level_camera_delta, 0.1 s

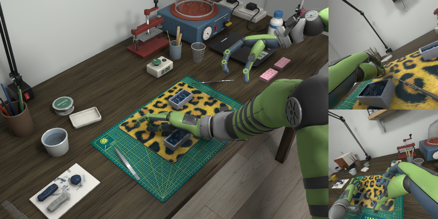R 209 583 799, -53 64 -55, -72 0 69, 59, tips 15 4 146, 23 78 144, 6 78 144. L -16 730 675, -55 82 15, 79 57 -22, 14, tips 23 -79 136, 23 -89 144, 5 -128 143. Camera 1475, -1 67 74, 100 1 0

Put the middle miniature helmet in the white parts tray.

R500500500t500500500i500500499m500500500 L500497500500500500499t500498499i501498500m500500500
